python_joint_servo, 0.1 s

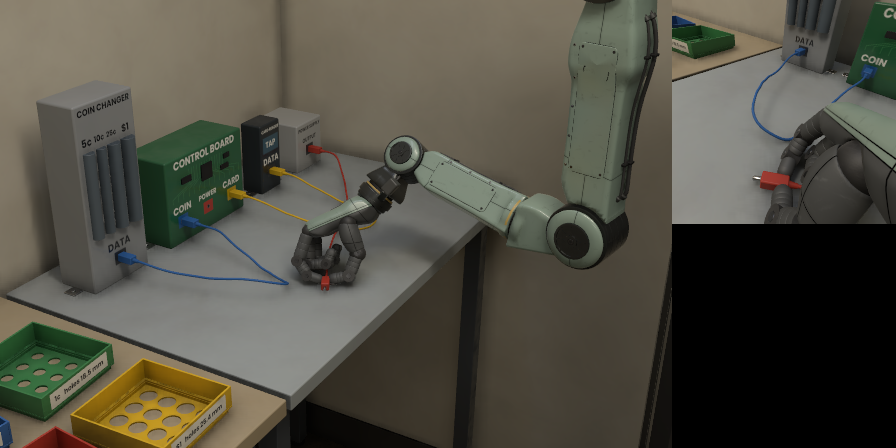R joints 24 -7 108 39 -78 -19, 493 3 -2, -4 47 -88, 100 8 -1, 1, tips 23 39 128, 27 67 131, 8 53 85, -14 48 75. Torso joints 706. Camera 46 1352 782, 27 -86 -42, -95 -30 0
arm.servo_j([0.411, -0.121, 1.891, 0.677, -1.368, -0.323])
arm.gripper.move(0.001)
arm.move_thumb(0.023, 0.039, 0.128)
arm.move_index(0.027, 0.067, 0.131)
arm.move_middle(0.008, 0.053, 0.085)
arm.move_ring(-0.014, 0.048, 0.075)
torso.move(0.706)

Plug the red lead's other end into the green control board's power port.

arm.servo_j([0.411, -0.119, 1.918, 0.670, -1.385, -0.298])
arm.gripper.move(0.000)
arm.move_thumb(0.024, 0.054, 0.121)
arm.move_index(0.028, 0.052, 0.122)
arm.move_middle(0.008, 0.053, 0.082)
arm.move_ring(-0.014, 0.048, 0.073)
